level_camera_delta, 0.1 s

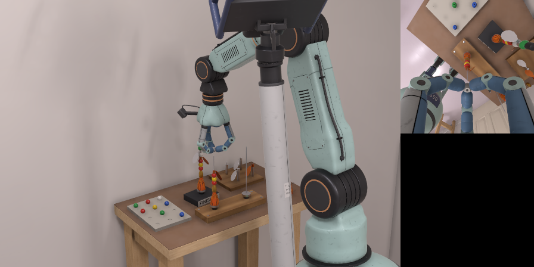R 22 730 1731, 0 100 0, 65 -1 76, 9, tips 0 -13 132, 11 6 132, -11 6 132. Base. Camera 937, -1 36 93, 100 2 0

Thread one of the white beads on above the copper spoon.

R500504500500500500491t500503499i495497497m503498498
